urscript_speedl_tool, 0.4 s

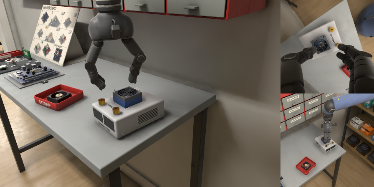R -77 244 614, 0 100 1, -98 1 -19, 64, tips 0 -44 176, 15 42 178, -15 42 178. Base. Camera 1140, -2 43 90, 100 5 0

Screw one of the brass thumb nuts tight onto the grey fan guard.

speedl(in_tool([-0.006, 0.046, 0.000, -0.01, 0.01, -1.96]), a=5)
rq_move(147)
set_thumb([0.000, 0.000, 0.000])
set_index([0.000, 0.000, 0.000])
set_middle([0.000, 0.000, 0.000])
set_base([0.000, 0.000, 0.000])
